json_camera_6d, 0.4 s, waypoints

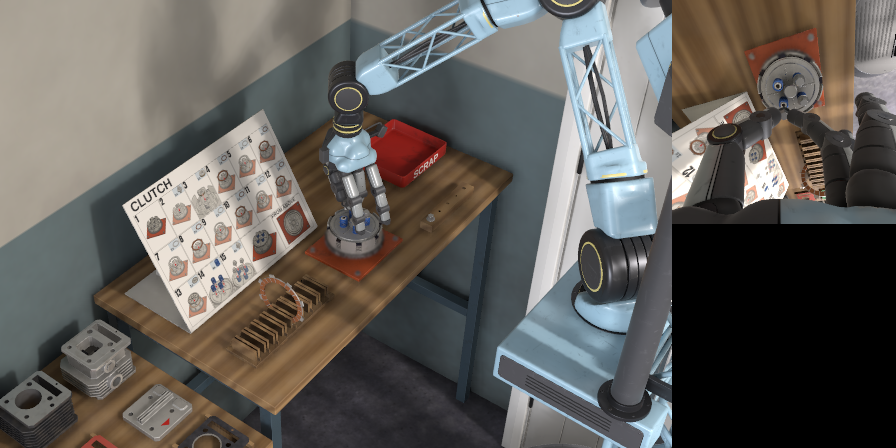R 21 -58 2141, -1 76 65, 57 54 -62, 7, tips 0 -16 176, 30 100 174, 0 14 178, -30 95 177. Base. Camera 1486, 1 -76 -65
{"arm": {"position": [0.021, -0.058, 2.141], "rotation": [0.823, -0.362, 0.437, 0.568, 0.539, -0.622], "gripper": 0.007, "thumb": [0.000, -0.016, 0.176], "index": [0.030, 0.100, 0.174], "middle": [0.000, 0.014, 0.178], "ring": [-0.030, 0.095, 0.177]}, "base": [0.000, 0.000, 0.000]}

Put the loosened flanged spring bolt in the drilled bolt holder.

{"arm": {"position": [0.058, -0.074, 2.150], "rotation": [0.989, 0.101, -0.105, -0.145, 0.642, -0.753], "gripper": 0.000, "thumb": [0.000, -0.006, 0.172], "index": [0.030, 0.100, 0.175], "middle": [0.000, 0.000, 0.173], "ring": [-0.030, 0.094, 0.177]}, "base": [0.000, 0.000, -0.001]}
